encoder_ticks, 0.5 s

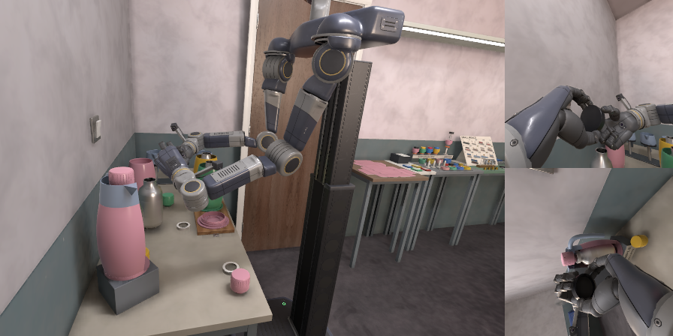R joints -32 11 45 75 72 -75 40, 496 -21 384, -1 97 26, 73 19 -66, 49, tips 15 14 124, 24 78 125, 6 78 125, -10 40 61, -21 40 55. L joints -30 23 54 56 88 -90 -76, 496 -3 389, 1 -97 -26, -56 21 -80, 49, tips 14 -15 124, 24 -79 125, 6 -80 125, -10 -43 56, -22 -42 51. Torso joints 829. Base. Camera 493 908 635, -27 -92 -29, -96 26 8
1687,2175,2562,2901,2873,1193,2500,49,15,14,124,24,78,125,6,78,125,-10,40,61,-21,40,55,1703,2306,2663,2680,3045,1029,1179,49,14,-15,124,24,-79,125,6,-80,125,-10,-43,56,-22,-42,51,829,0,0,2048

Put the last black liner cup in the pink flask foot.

1687,2175,2562,2901,2873,1193,2501,34,16,27,122,23,71,124,6,72,124,-11,42,57,-21,41,52,1703,2306,2663,2680,3045,1029,1179,60,14,-9,124,24,-85,125,7,-85,125,-10,-43,56,-21,-41,51,830,0,0,2048
